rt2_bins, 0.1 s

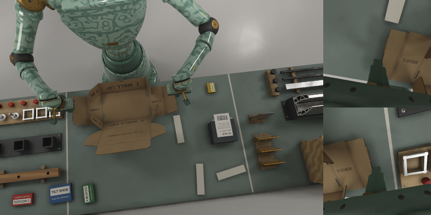R 439 -264 62, 1 4 -100, -2 -100 -4, 0. L 445 286 62, 1 -3 -100, -2 -100 3, 0. Base. Camera 777 156 1160, -24 4 -97, 16 99 0

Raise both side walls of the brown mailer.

0 128 135 132 135 127 128 255 128 121 132 122 129 129 254 128 128 128
